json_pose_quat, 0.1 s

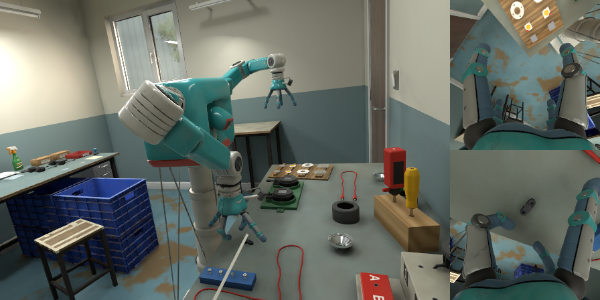R 234 -345 32, -1 -2 -100, -38 -93 2, 43, tips 0 -28 111, 95 0 109, 0 28 111, -95 0 109. L 314 396 319, -1 0 -100, 0 -100 0, 126, tips 0 73 123, 73 0 123, 0 -73 123, -73 0 123. Base. Camera 462 -1033 453, -31 93 -23, 95 28 -13
{"right": {"position": [0.234, -0.345, 0.032], "rotation": [0.009, 0.981, -0.193, -0.001], "gripper": 0.043, "thumb": [0.000, -0.028, 0.111], "index": [0.095, 0.000, 0.109], "middle": [0.000, 0.028, 0.111], "ring": [-0.095, 0.000, 0.109]}, "left": {"position": [0.314, 0.396, 0.319], "rotation": [0.000, -1.000, 0.000, 0.003], "gripper": 0.126, "thumb": [0.000, 0.073, 0.123], "index": [0.073, 0.000, 0.123], "middle": [0.000, -0.073, 0.123], "ring": [-0.073, 0.000, 0.123]}, "base": [0.000, 0.000, 0.000]}

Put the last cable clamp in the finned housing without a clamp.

{"right": {"position": [0.234, -0.345, 0.035], "rotation": [0.009, 0.980, -0.200, -0.001], "index": [0.097, 0.000, 0.108], "middle": [0.000, 0.029, 0.111], "ring": [-0.097, 0.000, 0.108]}, "left": {"position": [0.313, 0.395, 0.319]}}
